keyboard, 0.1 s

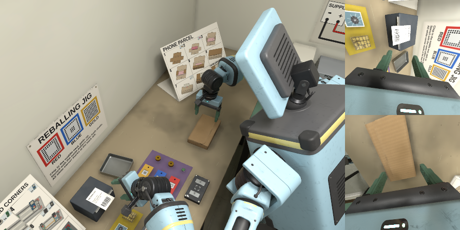R 164 936 902, -3 100 -5, -88 0 48, 90. L -186 882 485, -66 67 35, -47 -73 50, 54. Base. Camera 1017, 0 72 69, 100 0 0

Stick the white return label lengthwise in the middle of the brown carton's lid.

L> a3 f5 s8 i2 q2
